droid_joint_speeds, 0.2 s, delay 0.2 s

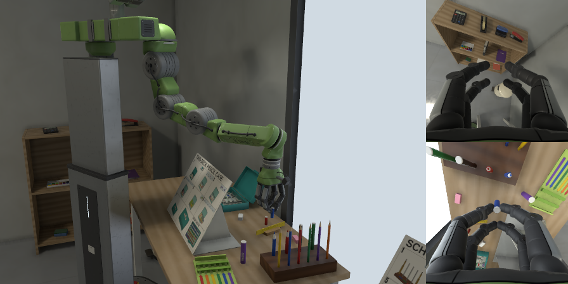R joints 88 15 49 29 143 114 -107, 95 -710 947, 0 1 -100, -95 33 0, 7, tips 19 -11 146, 18 12 146, -18 6 145, -18 -6 145. L joints 54 -4 75 82 131 132 -118, 379 620 1322, 42 61 -67, 90 -35 25, 25, tips 18 21 147, 18 -20 147, -18 -20 147, -18 20 147. Torso joints 841. Base. Camera -998 -1326 1489, 76 60 -24, 62 -78 0

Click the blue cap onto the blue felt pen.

[0.10, 0.27, -0.25, -0.13, 0.07, -0.15, -0.10, 1.00, 0.000, 0.000, 0.000, 0.000, 0.000, 0.000, 0.000, 0.000, 0.000, 0.000, 0.000, 0.000, 0.00, 0.01, -0.01, 0.00, 0.00, 0.00, 0.00, 0.80, 0.000, 0.000, 0.000, 0.000, 0.000, 0.000, 0.000, 0.000, 0.000, 0.000, 0.000, 0.000, 0.000, 0.000, 0.000, 0.00]
